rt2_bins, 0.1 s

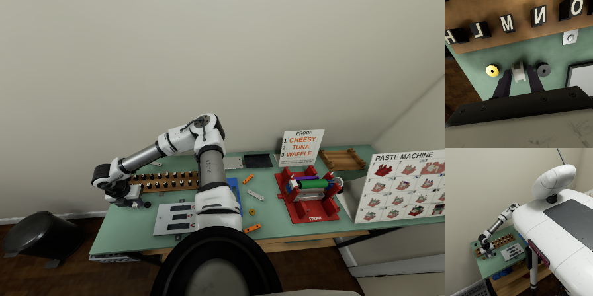R 540 350 20, 1 1 -100, 4 -100 -1, 33. Base. Camera 250 -6 658, 68 -5 -73, -8 -100 0

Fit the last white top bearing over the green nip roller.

0 128 128 128 127 128 128 177 128 128 128
